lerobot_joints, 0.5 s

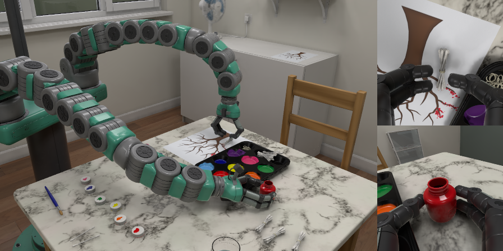R joints -6 35 8 2 93 16 -10, 1044 -96 770, 75 61 -24, 61 -79 -7, 41, tips 0 -29 145, 12 28 147, -12 30 147. L joints -16 24 10 7 -6 26 171, 809 187 767, 0 0 -100, 99 -12 0, 19, tips 0 19 129, 12 -17 130, -12 -17 130. Camera 1228 -961 1389, -41 80 -43, 89 46 0
{"right_j1.pos": -6.1, "right_j2.pos": 34.6, "right_j3.pos": 8.1, "right_j4.pos": 1.7, "right_j5.pos": 92.9, "right_j6.pos": 16.0, "right_j7.pos": -10.5, "right_grip.pos": 32, "right_thumb_x.pos": 0.0, "right_thumb_y.pos": -28.9, "right_thumb_z.pos": 145.4, "right_index_x.pos": 11.5, "right_index_y.pos": 28.5, "right_index_z.pos": 146.6, "right_middle_x.pos": -11.5, "right_middle_y.pos": 29.6, "right_middle_z.pos": 146.7, "left_j1.pos": -16.2, "left_j2.pos": 24.4, "left_j3.pos": 10.0, "left_j4.pos": 6.7, "left_j5.pos": -5.6, "left_j6.pos": 26.4, "left_j7.pos": 171.1, "left_grip.pos": 15, "left_thumb_x.pos": 0.0, "left_thumb_y.pos": 19.0, "left_thumb_z.pos": 129.0, "left_index_x.pos": 11.5, "left_index_y.pos": -17.1, "left_index_z.pos": 129.9, "left_middle_x.pos": -11.5, "left_middle_y.pos": -17.1, "left_middle_z.pos": 129.9}

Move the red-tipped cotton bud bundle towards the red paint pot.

{"right_j1.pos": -6.1, "right_j2.pos": 34.6, "right_j3.pos": 8.1, "right_j4.pos": 1.7, "right_j5.pos": 92.8, "right_j6.pos": 16.0, "right_j7.pos": -10.4, "right_grip.pos": 21, "right_thumb_x.pos": 0.0, "right_thumb_y.pos": -21.9, "right_thumb_z.pos": 144.0, "right_index_x.pos": 11.5, "right_index_y.pos": 24.0, "right_index_z.pos": 145.8, "right_middle_x.pos": -11.5, "right_middle_y.pos": 24.0, "right_middle_z.pos": 145.8, "left_j1.pos": -16.2, "left_j2.pos": 24.9, "left_j3.pos": 9.9, "left_j4.pos": 6.5, "left_j5.pos": -5.1, "left_j6.pos": 26.0, "left_j7.pos": 170.4, "left_grip.pos": 16, "left_thumb_x.pos": 0.0, "left_thumb_y.pos": 19.2, "left_thumb_z.pos": 128.7, "left_index_x.pos": 11.5, "left_index_y.pos": -18.5, "left_index_z.pos": 130.3, "left_middle_x.pos": -11.5, "left_middle_y.pos": -18.5, "left_middle_z.pos": 130.3}
